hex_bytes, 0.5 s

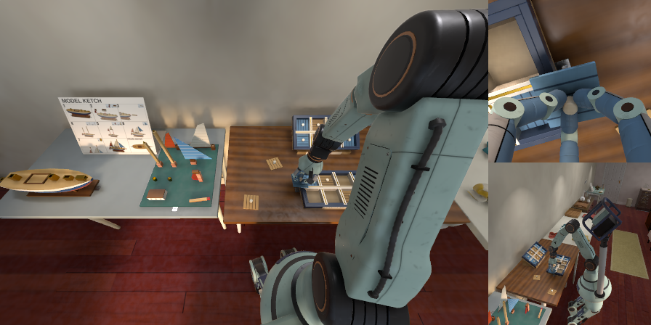R 255 638 362, -7 100 -6, -68 -1 73, 9, tips 0 -12 146, 11 6 146, -11 6 146. Base. Camera 713, 0 82 58, 100 0 0

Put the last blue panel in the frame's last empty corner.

7EB3EB87C807845778FFF800800800800800800800800800800800800
